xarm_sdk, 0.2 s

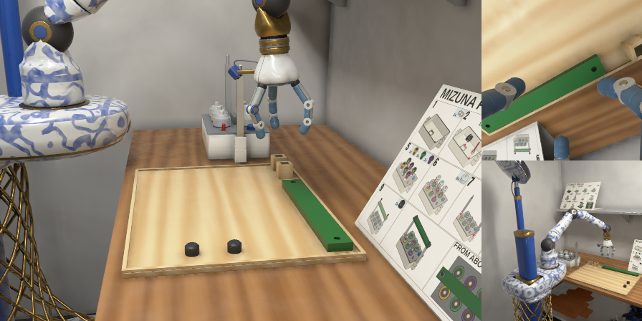R 548 -265 163, 8 -2 -100, 87 48 6, 83, tips 0 -50 146, 43 24 147, -42 24 147. Base. Camera 315 -1283 394, 14 95 -28, 99 -15 0
arm.set_servo_cartesian([547.7, -264.8, 163.1, 176.4, 3.3, 118.9])
arm.set_gripper_position(494)
arm.move_thumb(0.0, -49.7, 146.5)
arm.move_index(42.6, 24.4, 146.7)
arm.move_middle(-42.5, 24.4, 146.8)
base.move(0.0, 0.0, 0.0)

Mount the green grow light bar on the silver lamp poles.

arm.set_servo_cartesian([558.1, -290.6, 147.9, 176.7, 3.6, 128.4])
arm.set_gripper_position(496)
arm.move_thumb(0.0, -49.8, 146.5)
arm.move_index(43.0, 24.5, 146.7)
arm.move_middle(-42.8, 24.6, 146.8)
base.move(0.1, 0.2, 0.0)
